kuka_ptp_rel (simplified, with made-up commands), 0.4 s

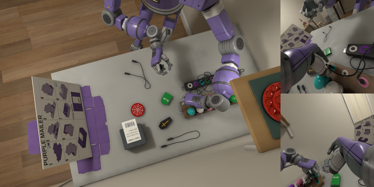R joints 40 8 -76 115 -49 -55 122, 369 213 192, 38 85 -36, 90 -25 36, 11, tips 18 28 107, 18 65 108, 7 44 74, -10 40 66. L joints 44 54 -15 75 93 -89 -95, 440 375 65, 9 -1 -100, 0 100 -1, 13, tips 15 -27 124, 15 -67 125, 7 -43 74, -10 -40 66. Torso joints 467. Base. Camera 746 213 1181, -22 -9 -97, -40 92 1

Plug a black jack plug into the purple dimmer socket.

R: PTP_REL {A1 6.58, A2 8.94, A3 0.17, A4 8.64, A5 20.61, A6 -10.35, A7 -15.61}
R: GRIP(11.0)
L: PTP_REL {A1 -3.82, A2 3.15, A3 5.01, A4 8.74, A5 6.25, A6 -0.88, A7 3.08}
L: GRIP(12.8)
